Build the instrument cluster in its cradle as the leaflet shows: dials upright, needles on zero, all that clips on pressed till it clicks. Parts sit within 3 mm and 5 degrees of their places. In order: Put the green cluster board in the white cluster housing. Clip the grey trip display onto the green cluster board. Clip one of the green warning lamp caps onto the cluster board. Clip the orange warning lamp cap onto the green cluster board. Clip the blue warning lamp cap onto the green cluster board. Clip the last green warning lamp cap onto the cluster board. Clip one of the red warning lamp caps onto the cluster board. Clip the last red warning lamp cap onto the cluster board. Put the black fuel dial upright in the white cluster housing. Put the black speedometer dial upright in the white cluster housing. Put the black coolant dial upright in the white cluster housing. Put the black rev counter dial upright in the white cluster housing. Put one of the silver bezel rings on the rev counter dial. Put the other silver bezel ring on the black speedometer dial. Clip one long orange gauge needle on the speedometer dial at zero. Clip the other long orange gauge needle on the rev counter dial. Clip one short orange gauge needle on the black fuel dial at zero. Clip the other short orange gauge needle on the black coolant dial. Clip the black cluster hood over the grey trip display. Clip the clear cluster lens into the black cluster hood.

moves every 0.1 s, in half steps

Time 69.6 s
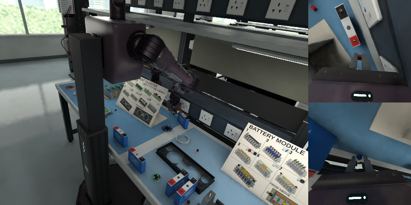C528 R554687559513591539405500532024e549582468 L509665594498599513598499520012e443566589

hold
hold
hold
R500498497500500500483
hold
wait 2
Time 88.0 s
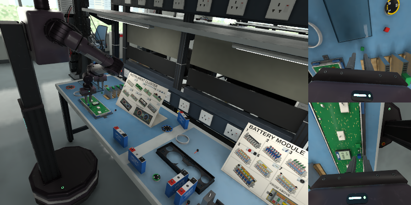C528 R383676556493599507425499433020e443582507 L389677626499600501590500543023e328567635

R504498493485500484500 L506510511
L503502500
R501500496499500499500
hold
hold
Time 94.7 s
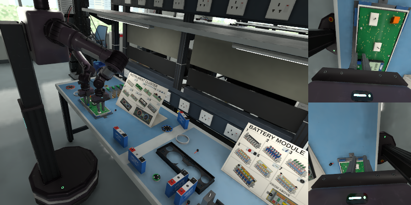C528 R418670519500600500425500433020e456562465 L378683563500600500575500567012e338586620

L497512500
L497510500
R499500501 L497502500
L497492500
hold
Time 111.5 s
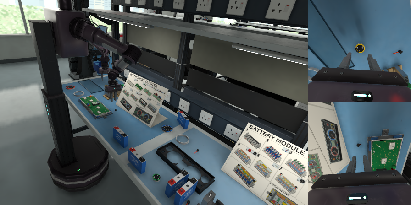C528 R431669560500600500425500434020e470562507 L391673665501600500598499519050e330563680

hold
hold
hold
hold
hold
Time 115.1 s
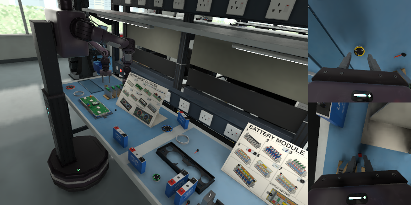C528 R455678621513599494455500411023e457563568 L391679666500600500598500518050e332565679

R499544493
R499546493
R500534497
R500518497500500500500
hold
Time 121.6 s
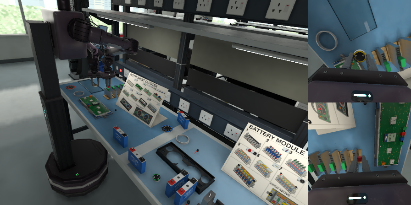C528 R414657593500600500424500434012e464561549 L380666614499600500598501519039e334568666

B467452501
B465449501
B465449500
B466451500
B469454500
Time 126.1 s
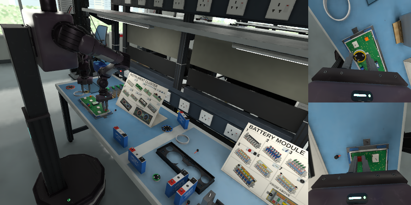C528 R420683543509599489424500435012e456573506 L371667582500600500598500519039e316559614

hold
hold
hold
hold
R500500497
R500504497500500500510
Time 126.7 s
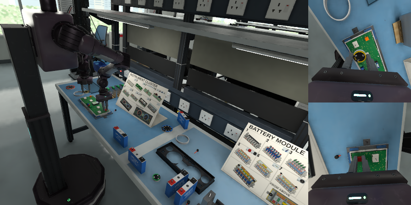C528 R420682543509599489424500435012e456573506 L371667582500600500598500519039e316559614

R500502497500500500508
hold
R499498499
hold
hold
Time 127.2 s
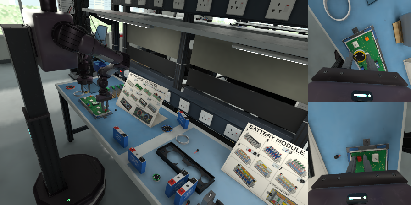C528 R419683543509599489424500435020e456573506 L371667582500600500598500519039e316559614

R500494497
R501470496
R503444494
R509424486501500501500
R516412479503500503500e548436483 L504498493
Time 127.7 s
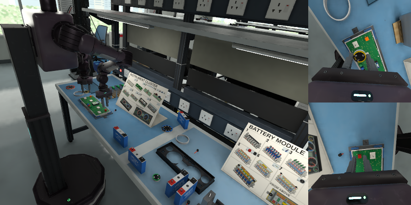C528 R420672542509599490424500435020e461568504 L371667582500600500598500519039e316559614

R523406475504500504500e548420483 L521502470
R523406472504500504500e544406482 L541508448
R523406472504500504500e537402481 L556510431e586540499
R523404472503500503500e531408469 L563512421e598546491
R521404470503500503500e529418458 L564512417501502499500e602546481
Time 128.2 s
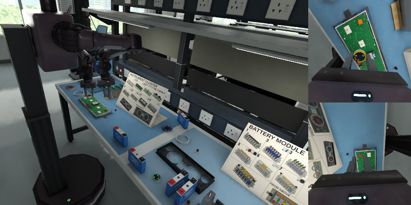C528 R427646535505600494424500435020e473543497 L383670568500600500598500519039e334568614

R520406472503500506500e523412452 L563512416
R520404472503500506500e517416446 L562510417
R520404472503500503500e513418439 L563510419
R521408473503500503500e508418434 L564512420
R519414476503500503500e506434429 L560512424
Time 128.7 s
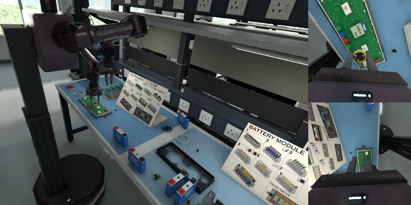C528 R433620528502600498424500435020e478520481 L401674546500600500598500518039e360579602

R514426480503500503500e502456439 L550508437
R510446485e499466456 L536506454
R504470493e497476477 L517502475
R499490499499500501500e499492493 L504500493
hold
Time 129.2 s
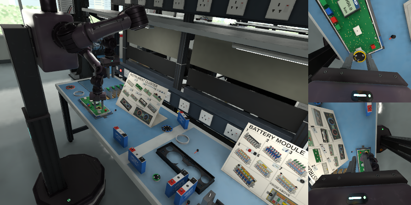C528 R436607524500600500424500435020e477512470 L410675535500600501598500518039e370583593

hold
hold
hold
hold
hold
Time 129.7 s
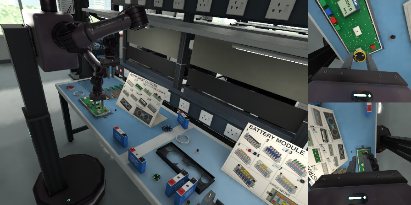C528 R436607524500600499424499435020e477512470 L410675535500600500598500518039e370583593

R496500501 L496500501
hold
R496500501
L497498500
R497498500
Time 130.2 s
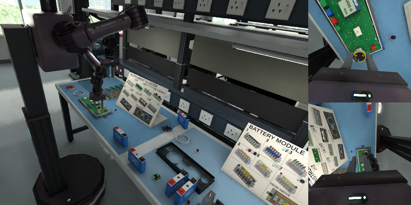C528 R435608525500600499424499435020e477512471 L409675536500600500598500518039e369583594

hold
L499502499
L500506500497500500500
L500508500
L500510500
L499514499
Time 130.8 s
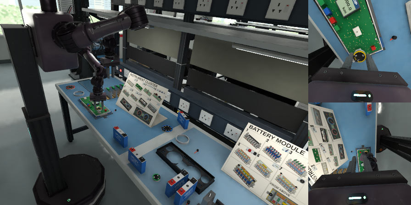C528 R435607525500600499424499435020e477512471 L410677536500600499598500518039e369583594

L497520500
L497524500
L499526499499500499500
L499520499
L497508500
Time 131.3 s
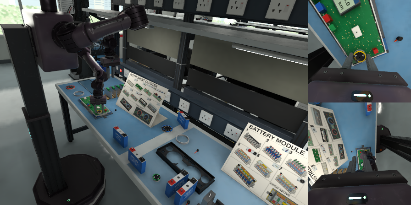C528 R435607525500600499424499435020e477512471 L410683536500600498598500518039e368586592

hold
hold
L497500500500500500510
L497500500500500500508
hold
hold
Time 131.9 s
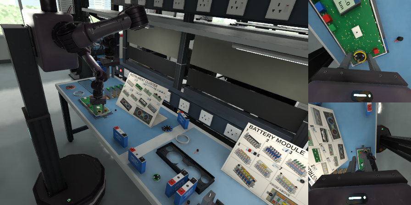C528 R435608525500600499424499435020e477512471 L409684536501600499598500518049e368586592

R503514497501498499517 L500488500
R516538493501496499500 L500466500
R527562490500494500534 L499454501501500501500
R534576489500490500500 L497454503
R537584486501490499540e513542493 L496468501503500500500
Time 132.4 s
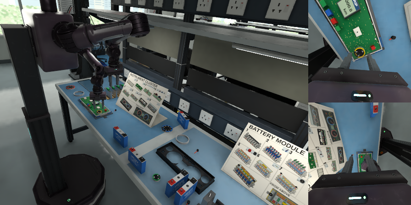C528 R442623523500600499428499430046e480519470 L409674536500600499598500518047e368583594

R537584486501490499532e511540492 L497486500
R537582486501490499535
R537584486501490499500e513564479
R535582488501490499510e512576472
R534580486500490500500e506568477
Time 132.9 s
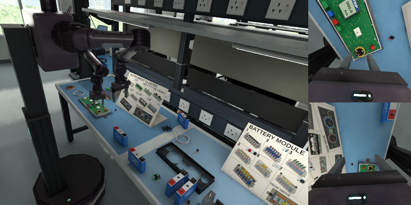C528 R453646519500600500435500424092e483535466 L409673536500600500598500518047e369582594

R530570488500492500500
R523556492501494499500
R514534494501496499500
hold
R500500500 L497498500
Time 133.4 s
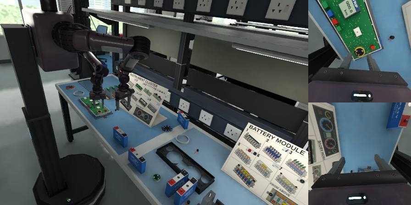C528 R458657517500600500439500421092e483543464 L409674536500600500598500518047e369583594

hold
R497498500
B501498500
B506490500
B512480500
B518470500
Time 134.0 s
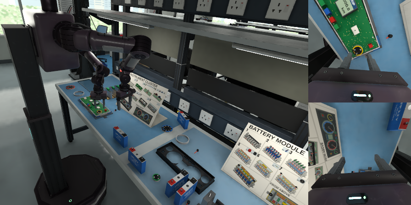C528 R461657516501600500439501421092e488543462 L413673535501600500598499518047e374582593

B523461500
B528454500
B531449500
B532446500
B532446501
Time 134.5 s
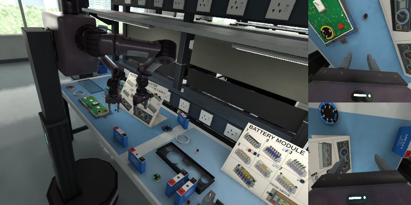C528 R491657507500600500439500421092e516543453 L443673525500600500598500518047e402582583

B532447501
B530451500
B526456500
B522463500
B517471500
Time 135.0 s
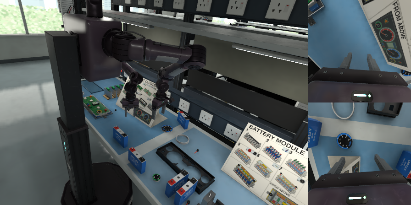C528 R520657497500600500439500421092e545543444 L472674516500600500598500518047e430583574

B511481500
B505492500
hold
hold
hold
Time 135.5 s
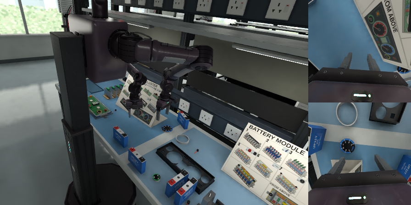C528 R524657496500600500439500421092e551543443 L476673514501600500598499519047e436582573

hold
hold
hold
hold
hold
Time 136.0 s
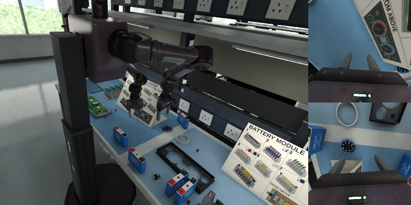C528 R525657496500600500439500421092e551543442 L477673514500600500598500518047e436583572

R511526514
R528556529
R538572539e490554535
R542574540e486560537
R534562531
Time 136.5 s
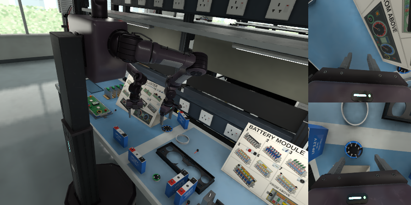C528 R533672503500600500439500421092e548553450 L477674514500600500598500519047e436583572

R522544523
R511522514
R501506504
R499500501
hold
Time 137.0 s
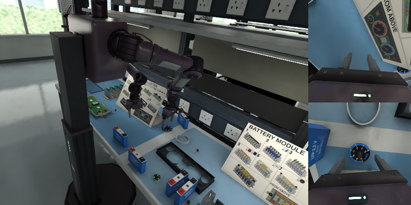C528 R537679507500600500439500421092e547557453 L477673514500600500598500518047e436583572

hold
hold
R499522499500498500500
R501544499
R499546499
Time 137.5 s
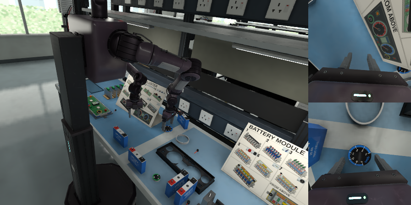C528 R537684506500600500439500420092e545560455 L477673514500600500598500519047e436583572

R500534500e486536506
R499518499e492526500
Re497508500
R499498499500500500500
hold
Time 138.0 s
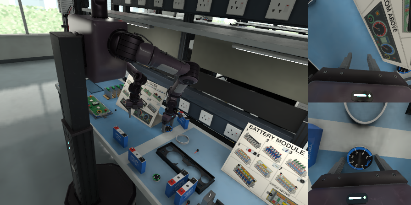C528 R537689506500600500440500420092e544565455 L477673514500600500598500519047e436583572

R497498500
R497498500499500499477
hold
R497498500500500500500
hold
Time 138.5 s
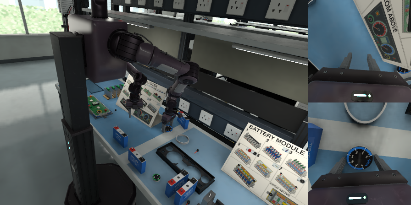C528 R537689506500600499440500420088e544565455 L477673514500600500598500519047e436583572

hold
hold
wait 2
R500470500 L507478504500504500500
R500442500 L515456510500510500503e523466512
R499422501 L521444513500514500500e537442517
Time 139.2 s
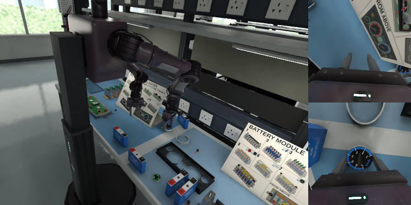C528 R537683507500600500440500420079e545561453 L479669515500600500599500515047e438579574

R497414497 L523442514500514500500e542430517
R499412499 L518448513500510500500e535436513
R497416500 L513462510500508500500e525448509
R497430500500500500500 L504478504e514470503
R497448500 L499492501
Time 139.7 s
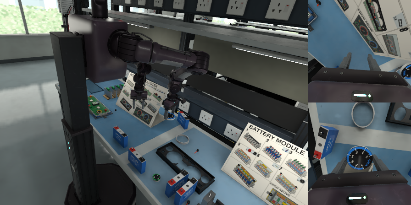C528 R537660506500600500440500420079e550549446 L483657518500600500600500506050e446565577

R496474499
R496492501
hold
hold
hold
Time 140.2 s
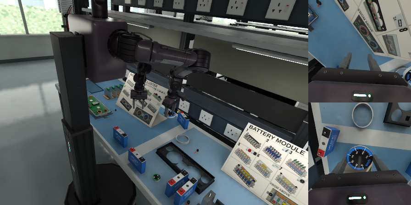C528 R537657507500600500439500420079e550547446 L483657518500600500600500506050e446564577

B498496500
B495489500
B491482500
B487475500
B484467500
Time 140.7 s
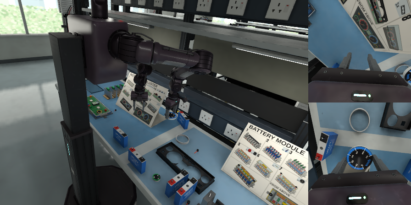C528 R538657501500600500440500420079e552547438 L485657513501600499600499506050e448565569

B481461500
B478456500
B475452500
B474447500
B472444500
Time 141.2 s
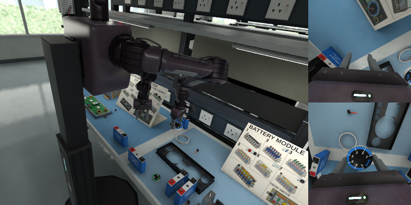C528 R546657472500600500440500420079e559547410 L492657483501600500600500506050e455565542

B471442500
B470441500
B470441500
B471441500
B472442500
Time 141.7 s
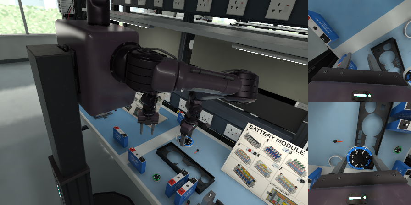C528 R556657436500600500440500420079e568547375 L502657448500600500600500506050e464565506

B472445500
B474449500
L496500501500500500500 B476453500
B479458500
B482463500
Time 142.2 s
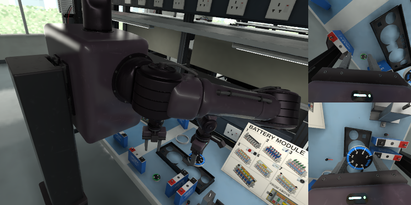C528 R563657406500600500440500420079e576547345 L509657417500600500600500506050e472565476

B485469500
B488476500
B492484500
B496491500
hold
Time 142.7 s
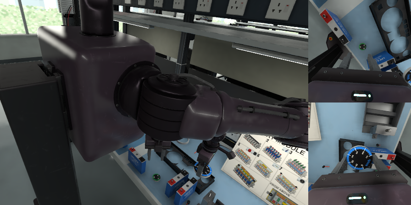C528 R567657393500600500440500420079e579547333 L513657405500600500600500506050e475565464

hold
hold
hold
hold
hold
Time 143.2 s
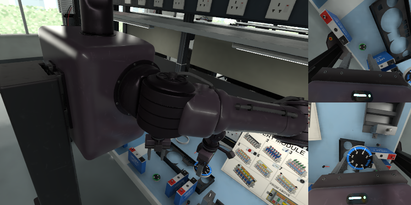C528 R567657393500600500440500420079e579547332 L513657405500600500600500506050e476565464

L497498500
hold
hold
hold
L503526497
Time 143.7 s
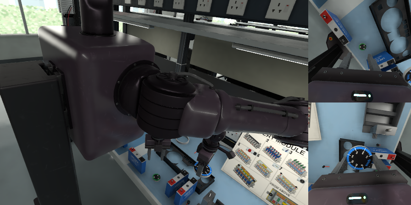C528 R567657393500600500440500420079e579547332 L513657405500600500600500506050e476565464

L509556492
L513572490
L514574492
L510564493
L506546494
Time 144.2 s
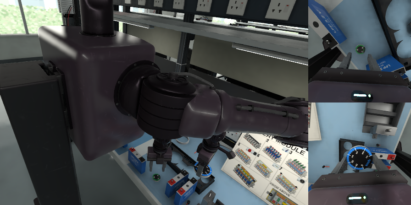C528 R567657393500600500440500420079e579547332 L517675403500600500600500506050e478573457

L503524497
hold
hold
hold
L499500501
hold
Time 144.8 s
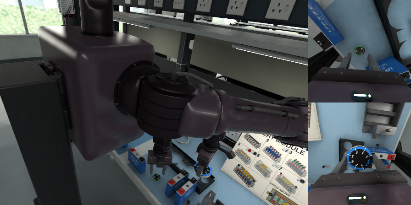C528 R567657393500600500440500420079e579547332 L517679403500600500600500506050e478575455

hold
hold
L496520501500494500500
L496542504500488500500
L496546504500490500500
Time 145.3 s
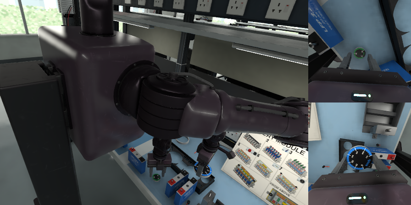C528 R567657393500600500440500420079e579547332 L517685403500600500599500511050e477578454

L497536503
L497520500
hold
hold
L497498500500500500479
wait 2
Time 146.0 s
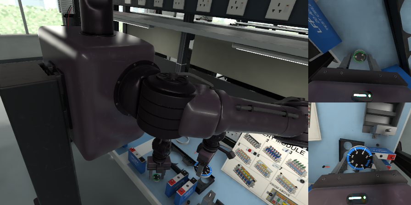C528 R567657393500600500440500420079e579547332 L517689403500600500599500512050e476580452

hold
hold
hold
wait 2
L494474506500510500500e506478514
L491452514500522500500
